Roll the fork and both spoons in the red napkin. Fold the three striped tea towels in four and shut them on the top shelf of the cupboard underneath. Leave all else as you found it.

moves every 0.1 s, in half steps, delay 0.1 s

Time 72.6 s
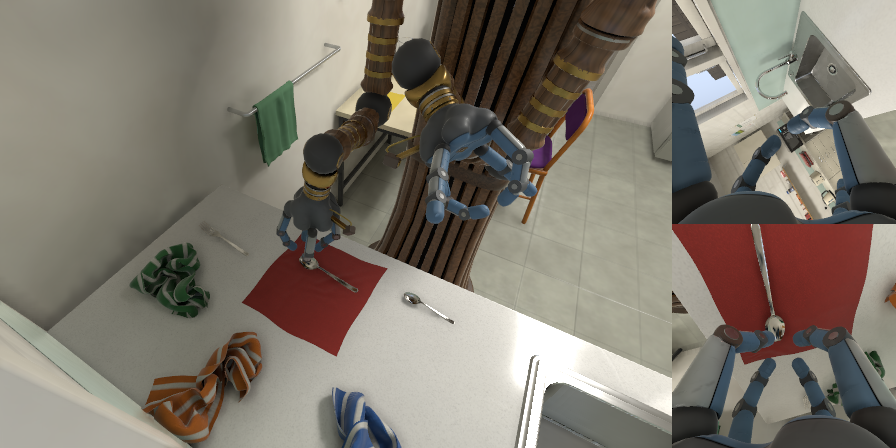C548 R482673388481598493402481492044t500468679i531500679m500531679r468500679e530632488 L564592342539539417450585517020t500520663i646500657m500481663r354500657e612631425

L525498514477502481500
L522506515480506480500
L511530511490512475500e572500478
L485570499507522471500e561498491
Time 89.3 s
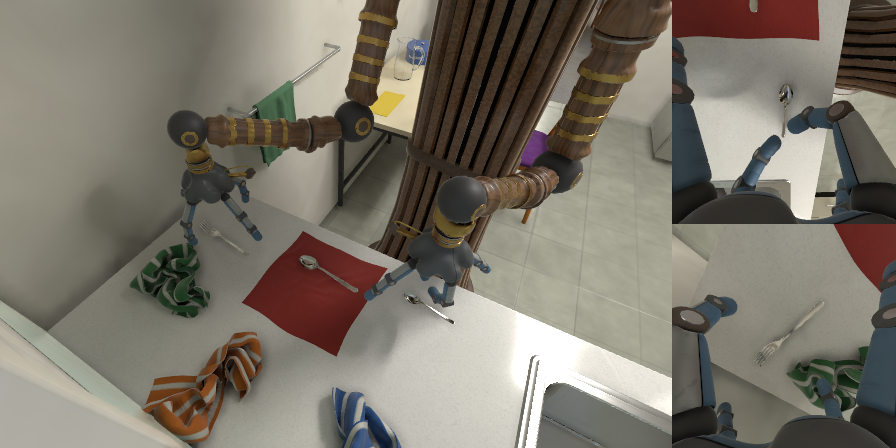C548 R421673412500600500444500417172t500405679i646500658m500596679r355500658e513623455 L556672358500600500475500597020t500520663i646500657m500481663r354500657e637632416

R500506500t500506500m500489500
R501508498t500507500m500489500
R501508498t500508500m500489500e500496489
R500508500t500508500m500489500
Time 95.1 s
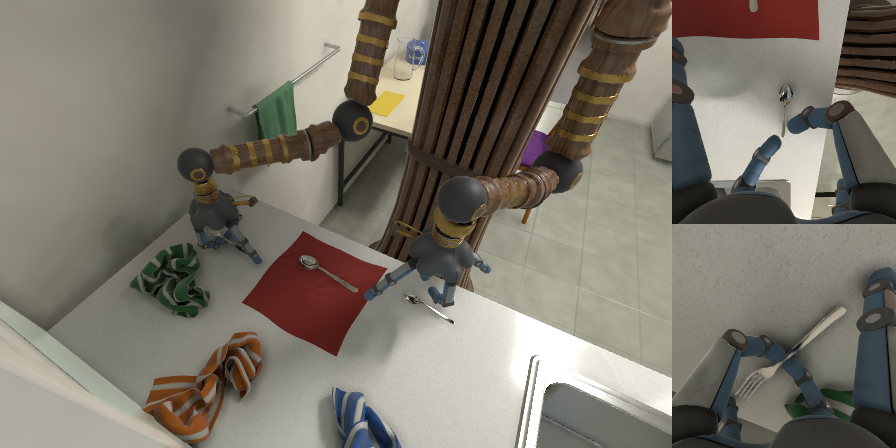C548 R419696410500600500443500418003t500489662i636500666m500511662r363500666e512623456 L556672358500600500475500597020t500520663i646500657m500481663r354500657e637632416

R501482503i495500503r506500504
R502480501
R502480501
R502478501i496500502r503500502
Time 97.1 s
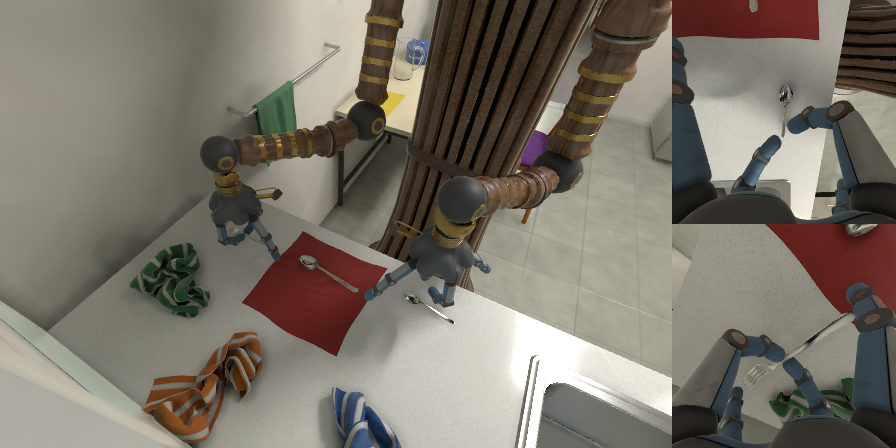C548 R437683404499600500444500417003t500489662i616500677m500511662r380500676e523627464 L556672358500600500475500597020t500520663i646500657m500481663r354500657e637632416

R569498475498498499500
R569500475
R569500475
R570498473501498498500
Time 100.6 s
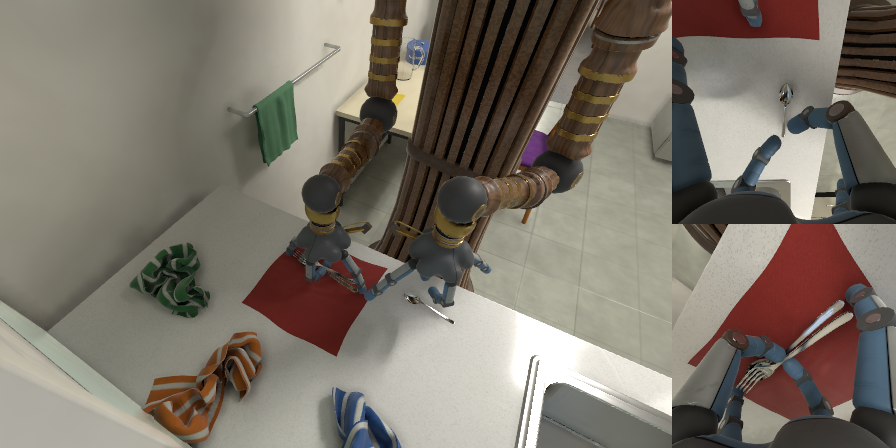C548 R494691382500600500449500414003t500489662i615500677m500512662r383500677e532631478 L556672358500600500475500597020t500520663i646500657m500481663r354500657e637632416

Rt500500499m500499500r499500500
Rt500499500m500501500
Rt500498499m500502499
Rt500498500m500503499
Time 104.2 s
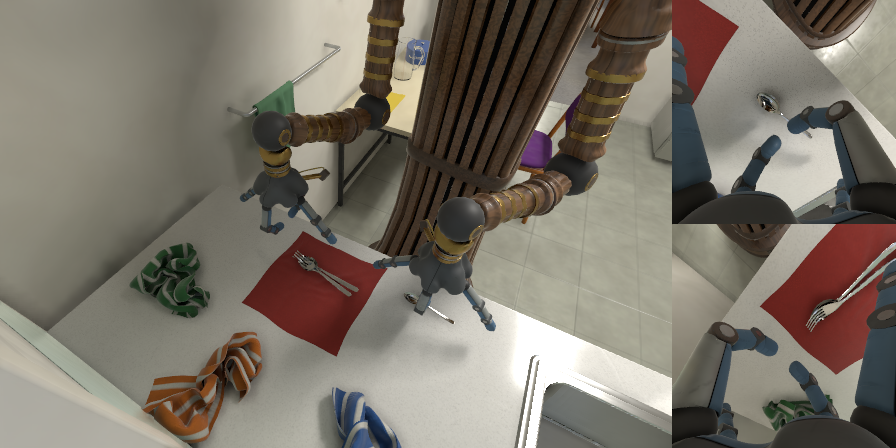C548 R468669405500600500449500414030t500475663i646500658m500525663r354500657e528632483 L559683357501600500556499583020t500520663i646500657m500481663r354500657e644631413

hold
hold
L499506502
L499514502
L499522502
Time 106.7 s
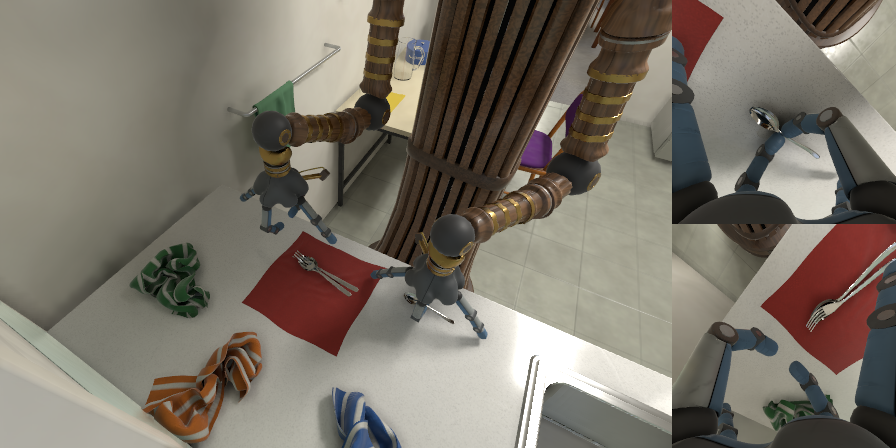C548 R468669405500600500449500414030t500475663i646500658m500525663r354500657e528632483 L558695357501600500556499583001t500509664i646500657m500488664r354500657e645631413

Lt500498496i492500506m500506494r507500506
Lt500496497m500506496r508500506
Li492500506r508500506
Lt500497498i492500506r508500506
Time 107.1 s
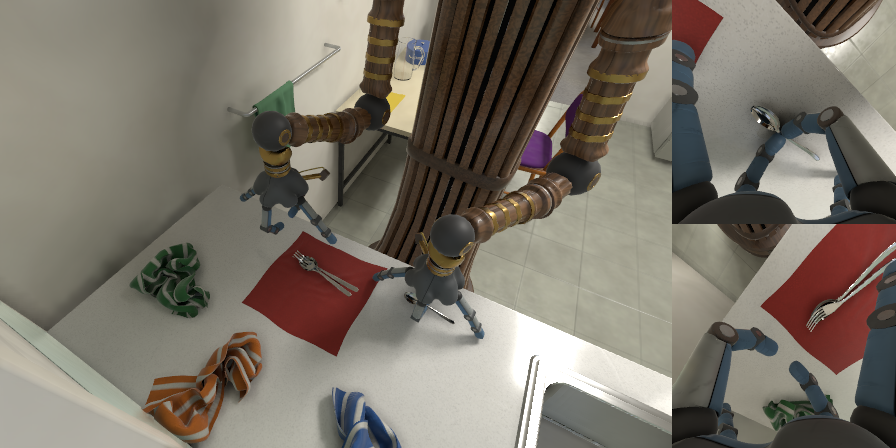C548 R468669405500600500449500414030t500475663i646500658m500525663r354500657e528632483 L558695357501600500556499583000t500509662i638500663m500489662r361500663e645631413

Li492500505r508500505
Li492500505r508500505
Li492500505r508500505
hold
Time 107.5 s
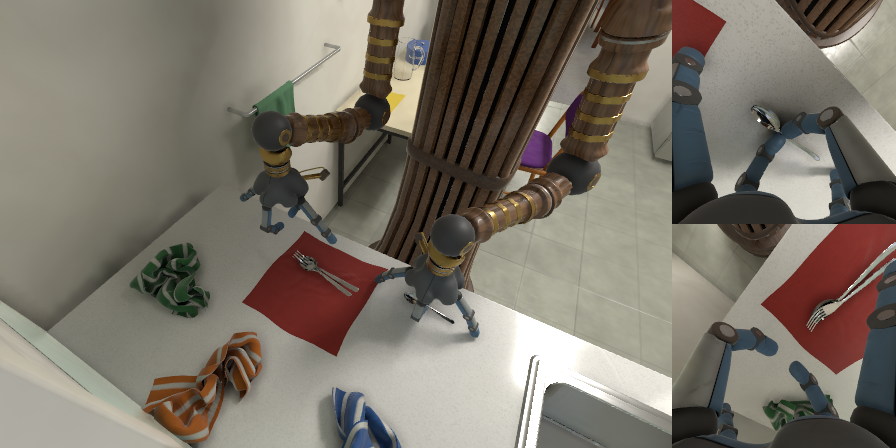C548 R468669405500600500449500414030t500475663i646500658m500525663r354500657e528632483 L558695357500600501556499583000t500509663i631500668m500489663r370500669e645631413

Li493500504r506500504
Li492500504r507500504
hold
L501498503r507500504
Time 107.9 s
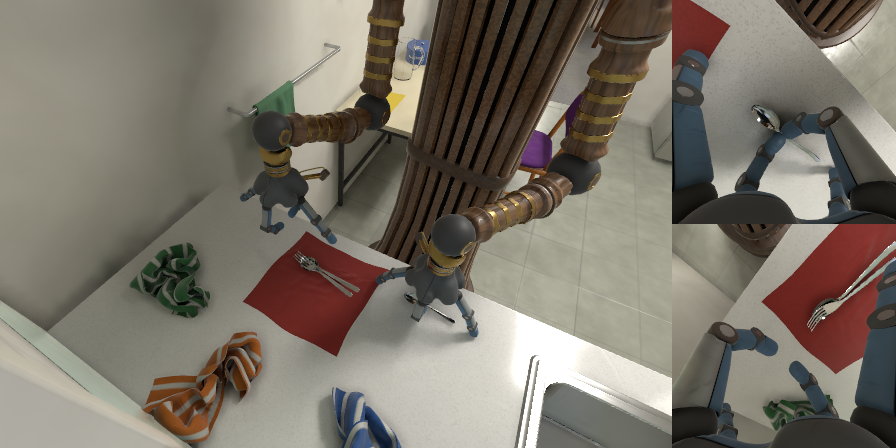C548 R468669405500600500449500414030t500475663i646500658m500525663r354500657e528632483 L558695357500600501556499583000t500509663i628500670m500489663r372500671e645631413

L501492503
L501486503
R501498503 L501482503
L501482503i498500502
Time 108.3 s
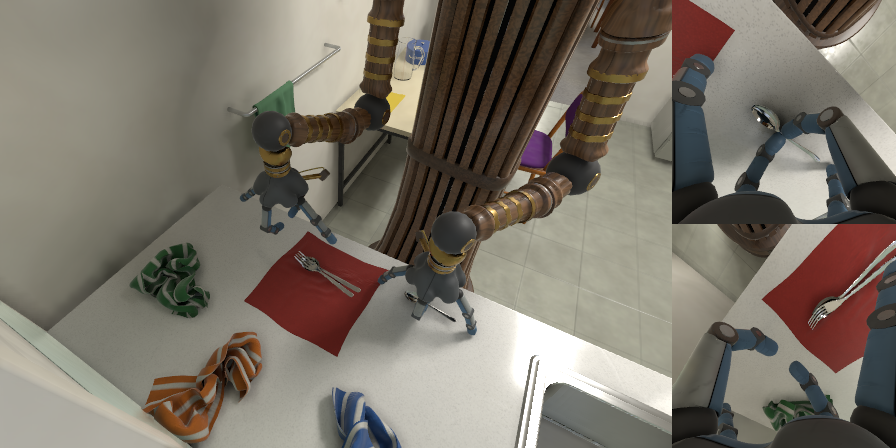C548 R468669405500600500449500414030t500475663i646500658m500525663r354500657e528632483 L558693357500600501556499583000t500509663i623500673m500489663r378500674e645631413

L502482501
L502482501
L499482502
L499486502
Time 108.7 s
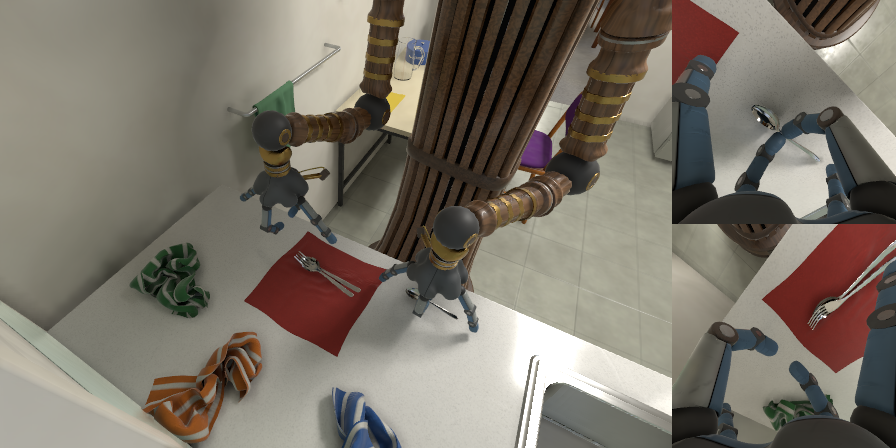C548 R468669405500600500449500414030t500475663i646500658m500525663r354500657e528632483 L558689357500600500556499583000t500509663i621500674m500489663r378500674e645631413

hold
hold
R499498502 L499498502
R493500508 L487488506
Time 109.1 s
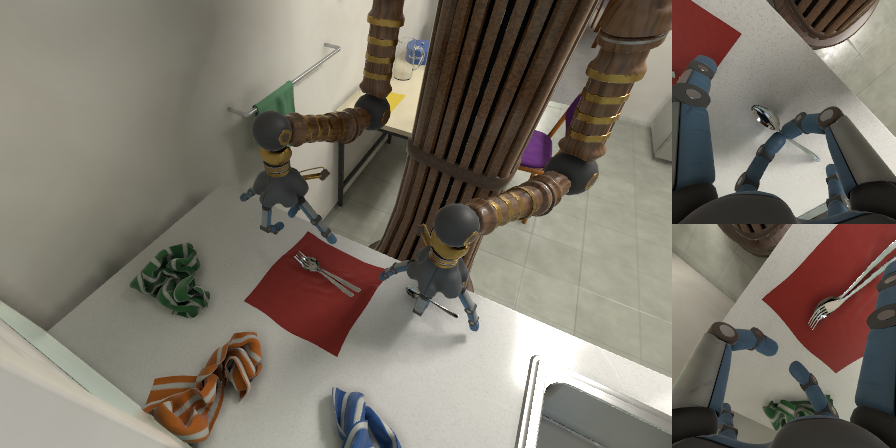C548 R468669405500600500449500414030t500475663i646500658m500525663r354500657e528632483 L558688357501600500556499583000t500509663i621500674m500489663r378500674e644631414

R484502515 L470480510
R477504521 L458478516
R474504524 L450482519
R471504525 L442486523
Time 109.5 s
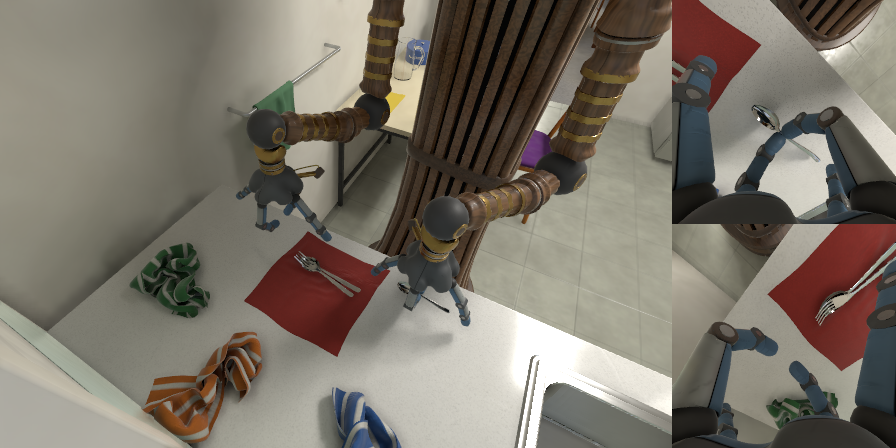C548 R465670408500600500449500414030t500475663i646500658m500525663r354500657e528632484 L552685359500600501556499583000t500509663i621500675m500489663r378500674e638632414

R470502527500498500500 L439490526
R470502527 L439496526
R469502525 L436498527
R469504525 L436498527
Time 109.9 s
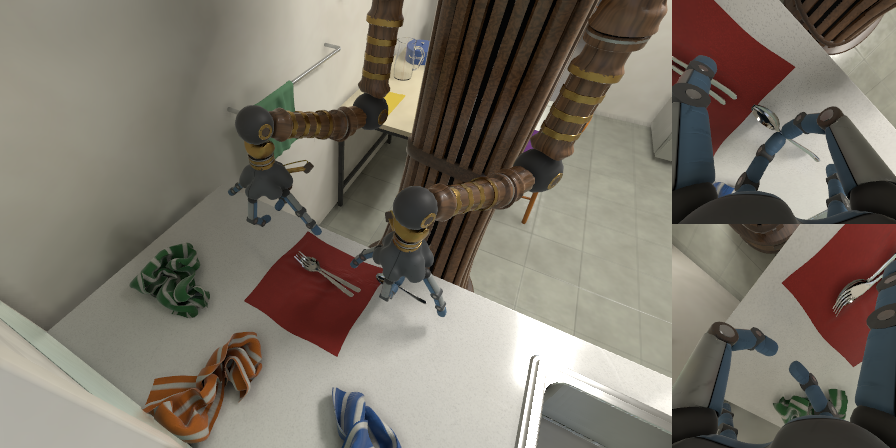C548 R457671414501600500450500414030t500475663i646500658m500525663r354500657e527632484 L537683364501600501556499583000t500509663i621500675m500489663r379500674e626633417

R469504525 L436498527497498501500
R470504527 L438498528
R470502527e501498487 L438498528
R470502527499498502500 L439498526e436488521
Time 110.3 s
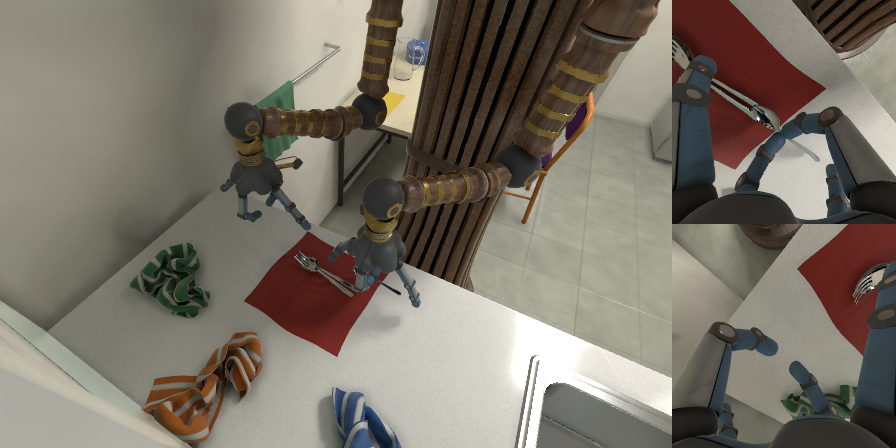C548 R450672418501600500450500414030t500475663i646500658m500525663r354500657e526632483 L525683369501600500555500583000t500509663i621500675m500489663r379500674e614632420

R472504523 L436498527
R470504527 L435498529
R471502525 L439498526
R472502523 L441500525
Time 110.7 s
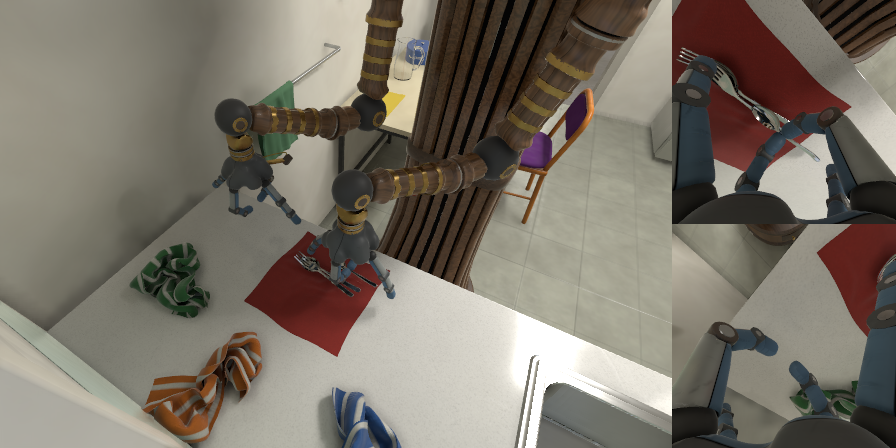C548 R442673425500600500451500413030t500475663i646500658m500525663r354500657e525631482 L508683376501600500555500583000t500509663i621500675m500489663r379500674e600629424

R474502522 L447504522
R477502521 L454510519
R480500518 L464514516
R486500514 L474514512
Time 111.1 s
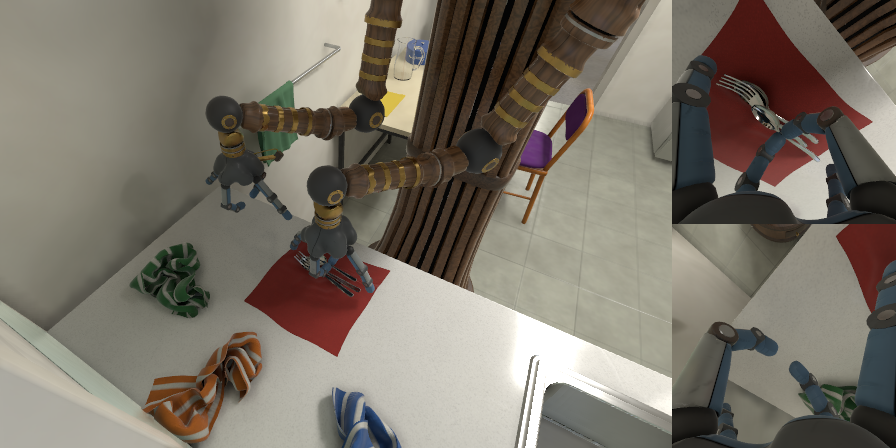C548 R436674429500600500451500413030t500475663i646500658m500525663r354500657e524631479 L496685380501600500555500583000t500509663i621500675m500489663r379500674e590625426

R491500512500498500500 L483514511
R498498506 L493508506
R502498501 L501502503
hold
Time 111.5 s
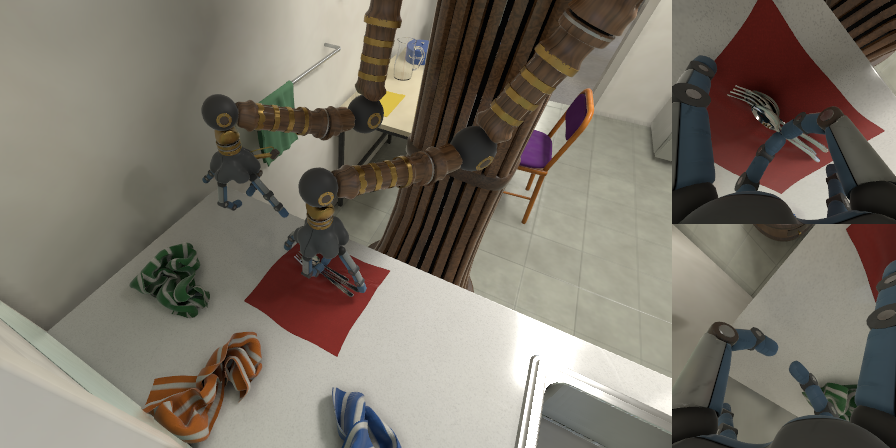C548 R434674431500600499451500413030t500475663i646500658m500525663r354500657e523631478 L493687382501600499555500583000t500509663i621500675m500489663r379500674e587624427

hold
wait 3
R504498500 L504498500
hold
hold
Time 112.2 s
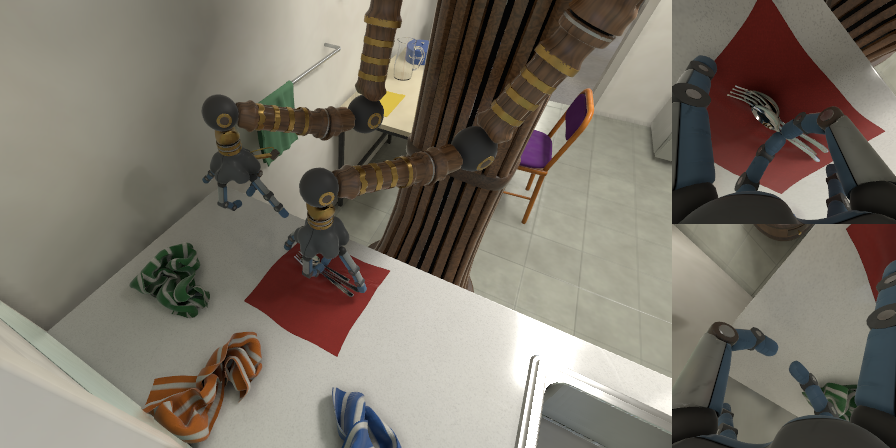C548 R434674431500600500451500413030t500475663i646500658m500525663r354500657e523631478 L493687382500600500555500583000t500509663i621500675m500489663r379500674e587624427

hold
R504498501 L502502501
L502506501
L503508499
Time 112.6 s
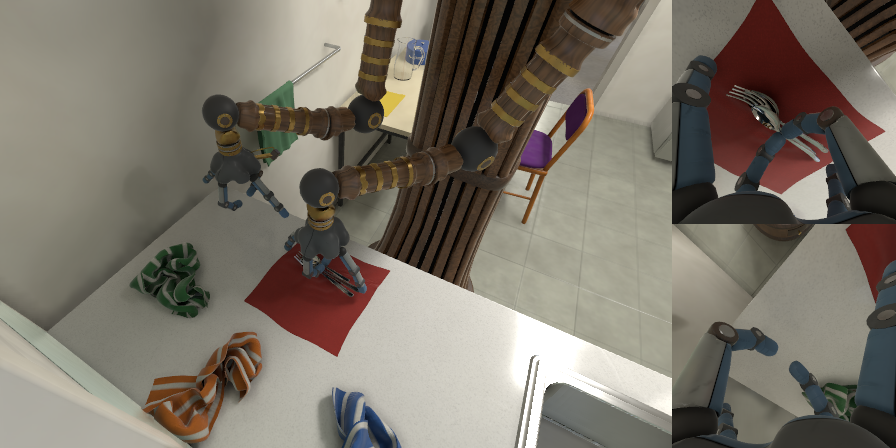C548 R434674431500600500451500413030t500475663i646500658m500525663r354500657e523631478 L493688382501600500555500583000t500509663i621500675m500489663r379500674e587624427

L503508499
L503508499
L502506501
hold
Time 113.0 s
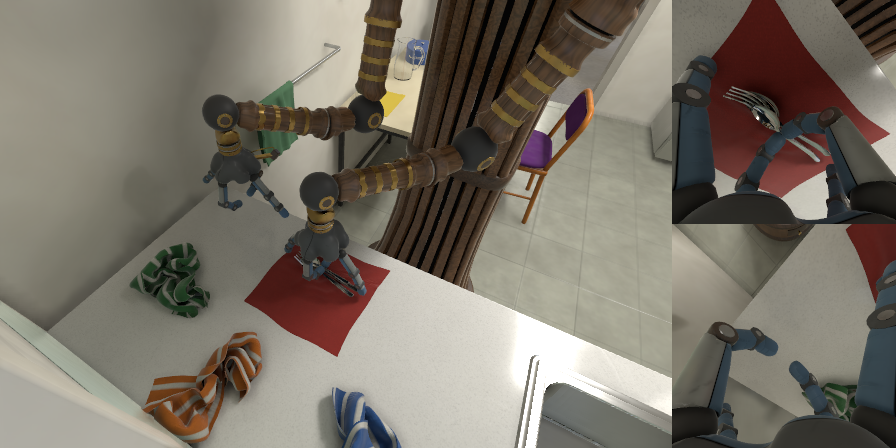C548 R434674431500600500451500413030t500475663i646500658m500525663r354500657e523631478 L493690381500600500555500583000t500509663i621500675m500489663r379500674e587624427

L504500501
hold
hold
hold
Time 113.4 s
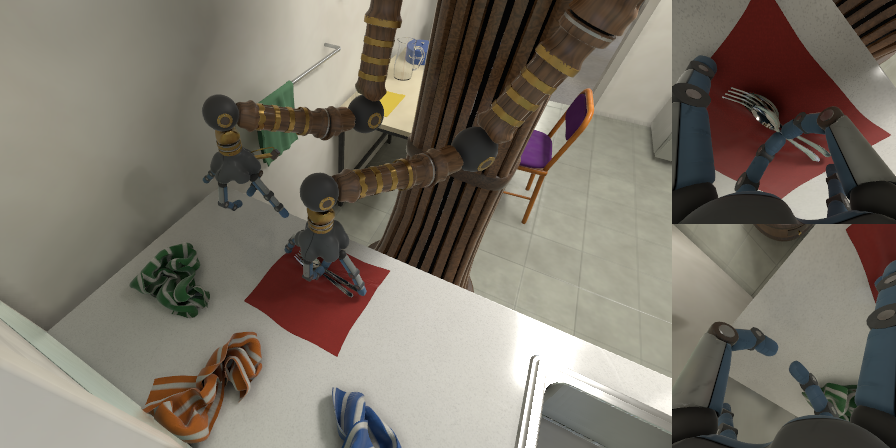C548 R434674431500600500451500413030t500475663i646500658m500525663r354500657e523631478 L493691381500600500555500583000t500509663i621500675m500489663r379500674e587624427

Lt500498499m500503498
Lt500501500m500501500
Lm500499500
Lt500502500m500498500
Lt500502499m500497499
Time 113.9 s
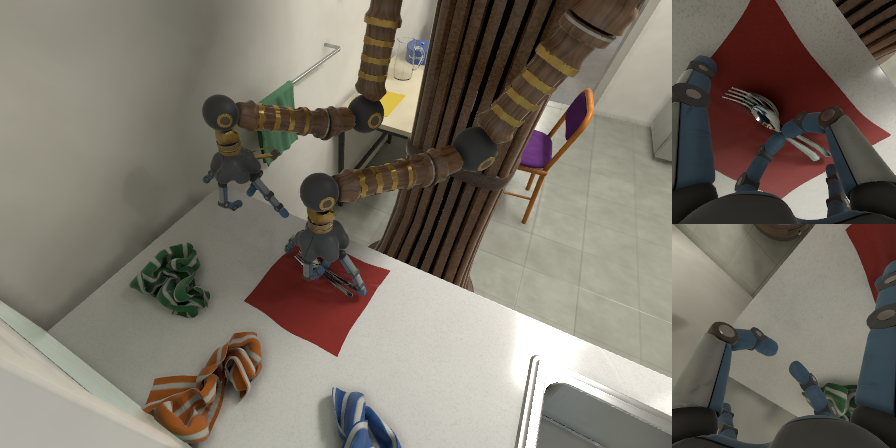C548 R434674431500600500451500413030t500475663i646500658m500525663r354500657e523631478 L493691381500600500555500583002t500510663i621500675m500489663r379500674e587624427

Lt500503499m500497499
Lt500509500i510500494m500492500r490500494
Lt500512500i516500490m500489500r484500490
Li516500489r481500488
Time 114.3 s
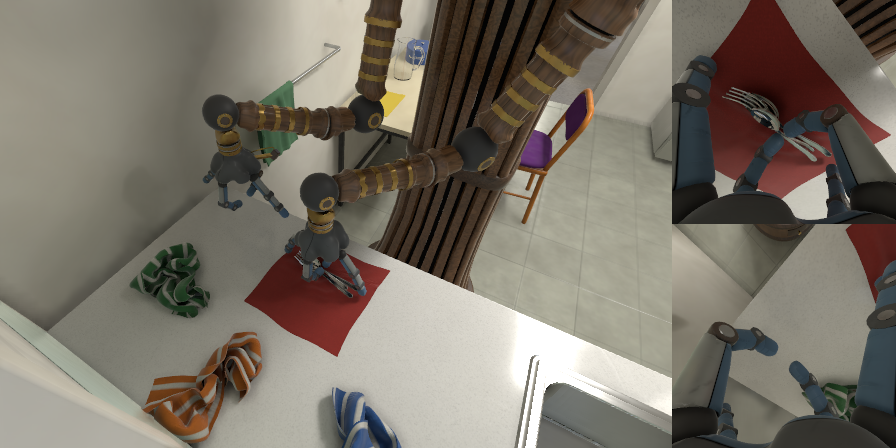C548 R434674431500600500451500413030t500475663i646500658m500525663r354500657e523631478 L493690381500600500555500583010t500514662i623500674m500485662r377500674e587624427

Li514500490r485500489
Li510500492r491500493
Lr496500496
Li505500496r497500497
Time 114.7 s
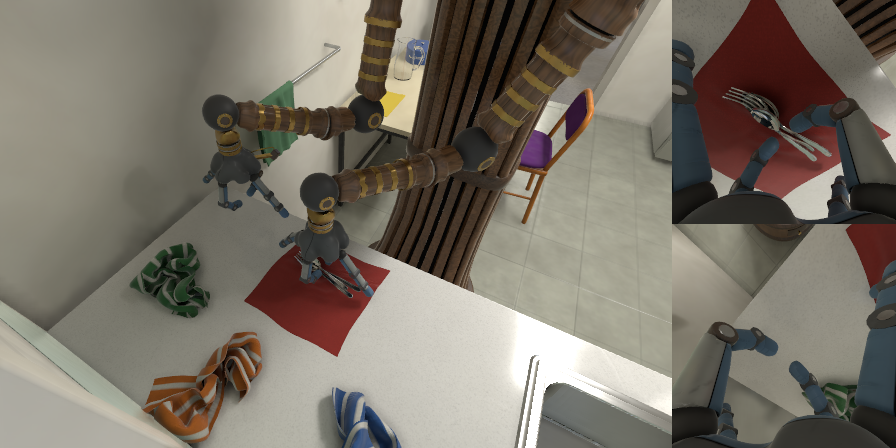C548 R434674431500600500451500413030t500475663i646500658m500525663r354500657e523631478 L493690381500600500555500583028t500524662i640500663m500476662r358500661e587624427

Lr495500496
Lr497500497
hold
Lr495500496
Lr495500496
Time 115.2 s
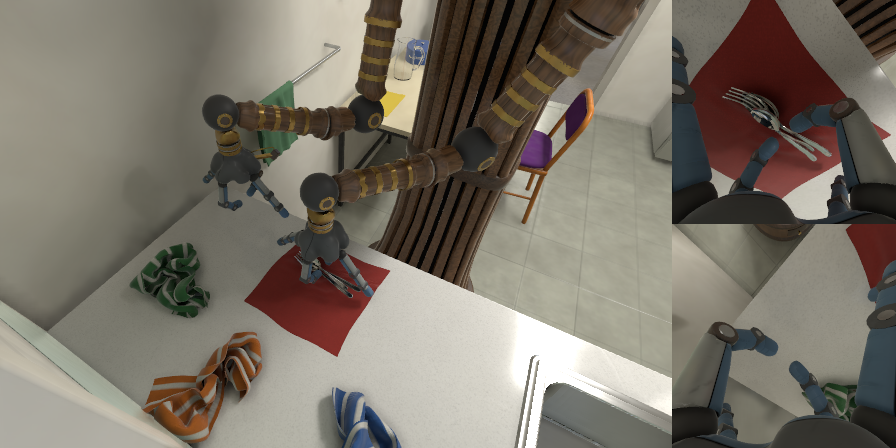C548 R434674431500600500451500413030t500475663i646500658m500525663r354500657e523631478 L493690381500600500555500583029t500524662i646500657m500476662r359500662e587624427

hold
L504490500r496500497
L504474500
L510464497
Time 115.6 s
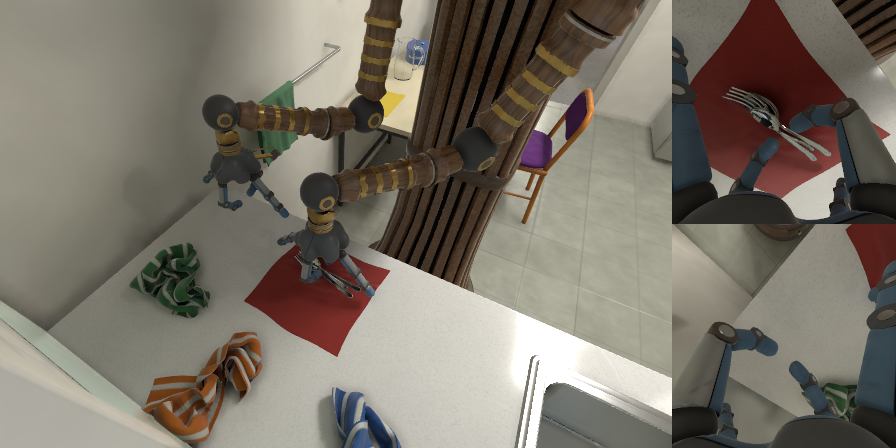C548 R434674431500600500451500413030t500475663i646500658m500525663r354500657e523631478 L493690381500600500555500583029t500524662i646500657m500476662r355500658e587624427

L517460496502498501500
L529464492
L541468488500498500500
L551474485500496500500
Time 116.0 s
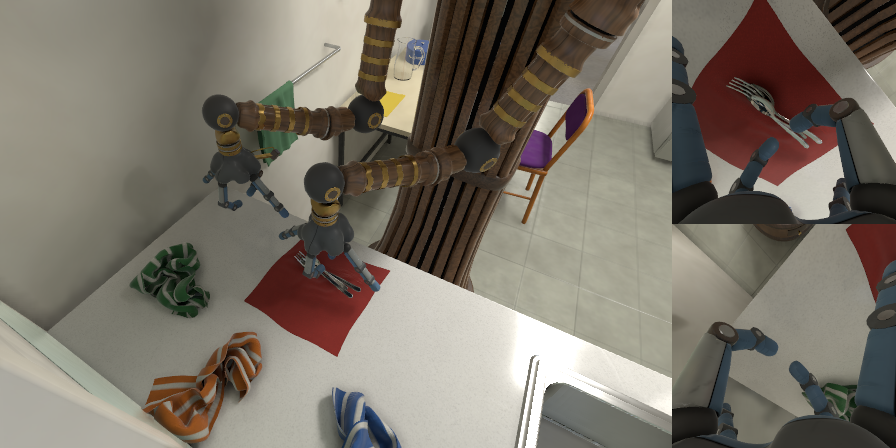C548 R434674431500600500451500413030t500475663i646500658m500525663r354500657e523631478 L496682380500600500555500584029t500524662i646500657m500476662r355500658e590625426

L557480481
L559482480501496498500
L559482480
L559482480501496498500
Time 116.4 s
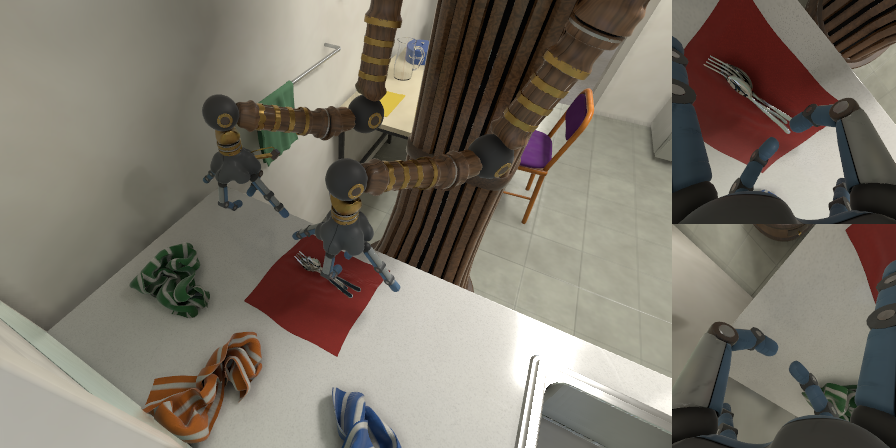C548 R434674431500600500451500413030t500475663i646500658m500525663r354500657e523631478 L506678377500600500553500585029t500524662i646500657m500476662r355500658e599628424

L558484482500496500500
L553484484500496500500
L548486486
L539490487501498498500
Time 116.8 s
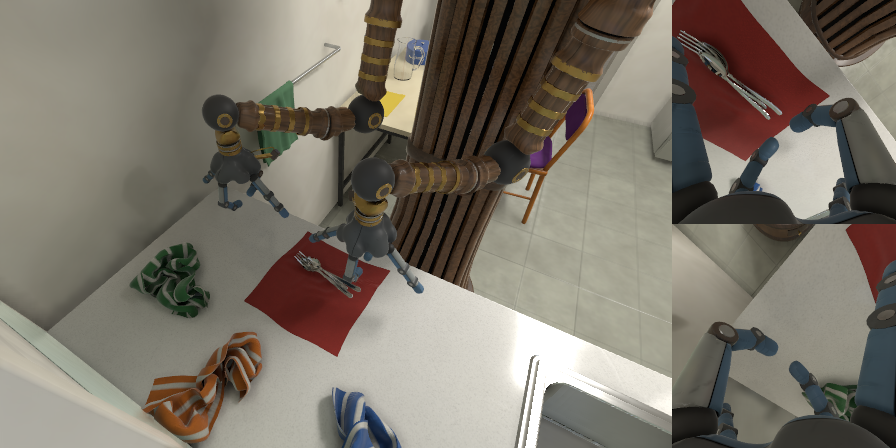C548 R434674431500600500451500413030t500475663i646500658m500525663r354500657e523631478 L520673372500600500550500587029t500524662i646500657m500476662r355500658e608631421

L531492491
L521492495
L510496497
hold
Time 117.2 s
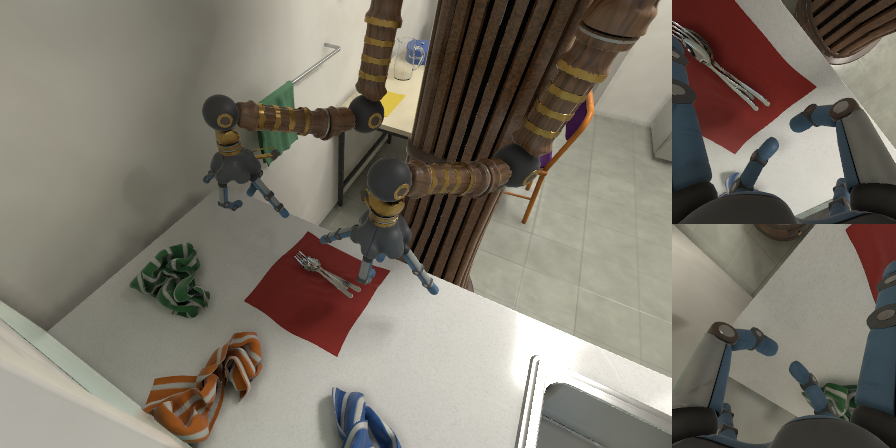C548 R434674431500600500451500413030t500475663i646500658m500525663r354500657e523631478 L526672370500600500549500587029t500524662i646500657m500476662r355500658e613631420

hold
hold
Lt500504503i498500501m500496503r501500500
Lt500522514i490500508m500478514r509500507
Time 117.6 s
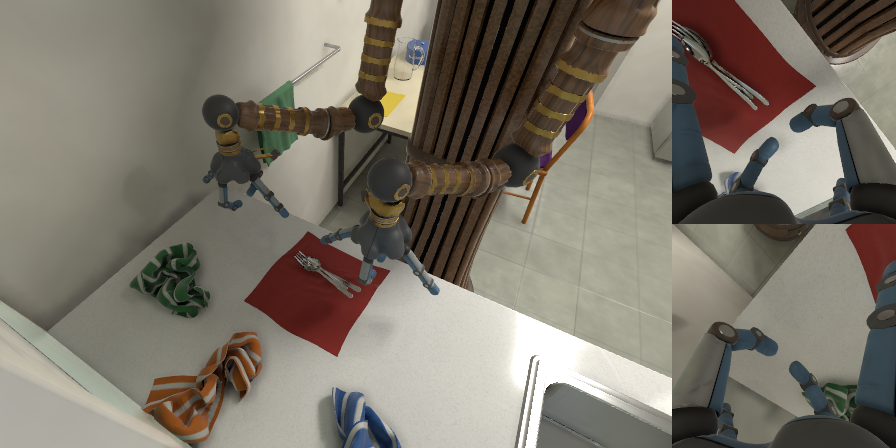C548 R434674431500600500451500413030t500475663i646500658m500525663r354500657e523631478 L526672370500600500549500587029t500524662i646500657m500476662r355500658e613631420

Lt500551520i478500515m500452519r521500514
Lt500569514i470500518m500433514r523500514
Lt500562503i472500515m500439504r518500509
Lt500538496m500457497r509500503
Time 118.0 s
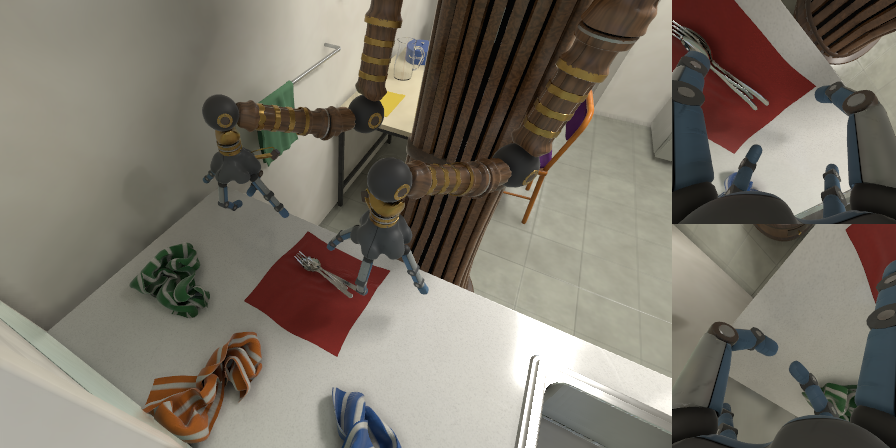C548 R434674431500600500451500413030t500475663i646500658m500525663r354500657e523631478 L526672370500600500549500587142t500583683i622500673m500422683r381500677e613631420

Li492500503r507500500
Lm500491498
Lr502500500
Rt500499501m500501501r501500501 Lt500501500
